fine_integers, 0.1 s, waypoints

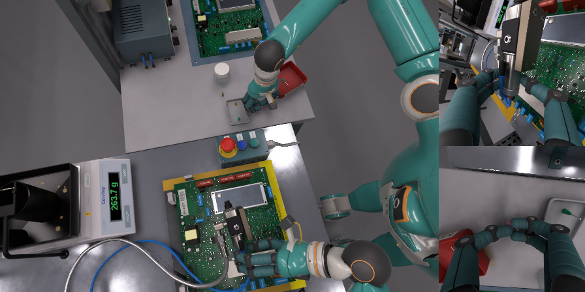R 383 -421 -15, -1 1 -100, 99 14 -1, 0, tips 0 -8 129, 12 7 130, -12 5 129. L 536 -10 119, 78 -21 -59, -62 -35 -70, 22, tips 0 20 145, 12 -19 146, -12 -20 146. Camera 571 -29 737, -4 -35 -93, -98 19 -3
38341,-42139,-1496,-20472,-23625,2,0,0,-762,12861,1152,654,13016,-1151,456,12931,53593,-1006,11850,-20007,15458,-11898,2221,0,2023,14506,1151,-1865,14597,-1152,-1951,14608

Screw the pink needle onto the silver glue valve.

38286,-42238,1300,-20552,-23541,-100,0,0,-591,12744,1152,389,12905,-1151,515,12929,53561,-1077,11861,-19974,15483,-12056,855,0,-784,13111,1152,17,13902,-1151,462,13504
